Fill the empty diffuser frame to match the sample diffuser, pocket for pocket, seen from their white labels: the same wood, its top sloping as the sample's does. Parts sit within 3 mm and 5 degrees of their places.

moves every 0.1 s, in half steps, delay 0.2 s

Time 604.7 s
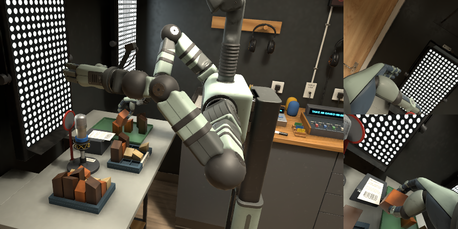C522 R457632555470595496416476548033t513516604i520562605m506562605r491536547e505536575 L444550445464510593593503536081t513510603i518411604m503411605r489410602e536586386

R562534441488470468500
R550542452487474472500
R538544464488480478500
R524536477491488485500
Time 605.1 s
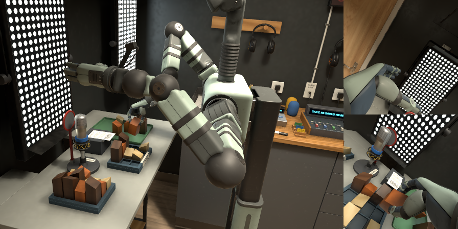C522 R471637541494599485404499529033t513516604i520562605m506562605r491536547e504538581 L444550445464510593593503535081t513510603i518411604m503411605r489410602e536586386

R514524489494494491500
R509512496
hold
hold
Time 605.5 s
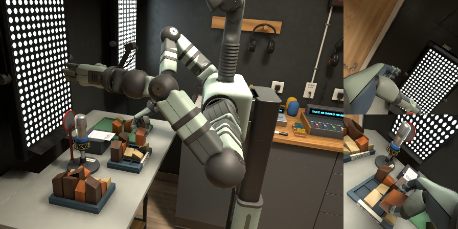C522 R476644536506598479403510520033t513516604i520562605m506562605r491536547e501543583 L443550445464510593593503536081t513510603i518411604m503411605r489410602e536586386

hold
R502508502498498500500
R502522502
R502538502e471538497
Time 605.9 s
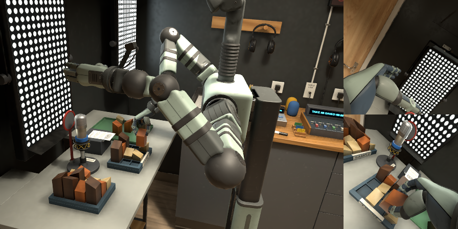C522 R476644536505598479403510520033t513516604i520562605m506562605r491536547e501543584 L444550445464510593593503536081t513510603i518411604m503411605r489410602e536586386

R500548502e466546494
R500542502e472538493
R502530502e480528494
R504522501e487520494
